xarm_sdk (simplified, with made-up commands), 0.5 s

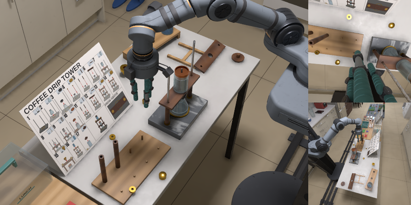R 525 330 247, 0 1 -100, 79 -62 -1, 40. Base. Camera -74 1162 1369, 37 -55 -74, -83 -56 0
arm.set_servo_cartesian([524.6, 330.1, 247.4, -179.5, -0.3, 51.7])
arm.set_gripper_position(263)
base.move(0.0, 0.0, 0.0)

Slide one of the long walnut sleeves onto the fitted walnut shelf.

arm.set_servo_cartesian([524.1, 334.0, 246.2, -179.7, -0.1, 51.9])
base.move(-0.1, 96.0, 0.1)
